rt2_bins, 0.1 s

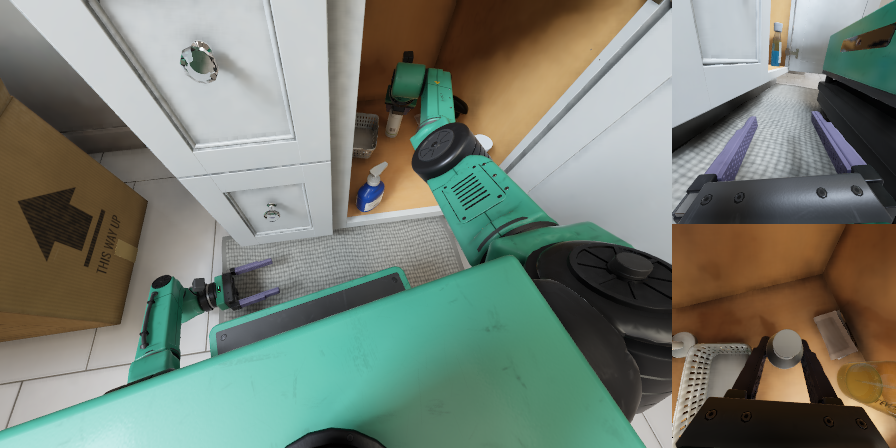R 687 -411 205, 51 -32 -80, -53 -85 0, 42. L 328 91 85, 4 -100 -7, -98 -6 20, 80. Camera 112 -20 742, 42 -14 -90, -31 -95 0

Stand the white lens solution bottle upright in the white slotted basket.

0 127 129 137 128 128 136 131 128 128 128 128 128 128 0
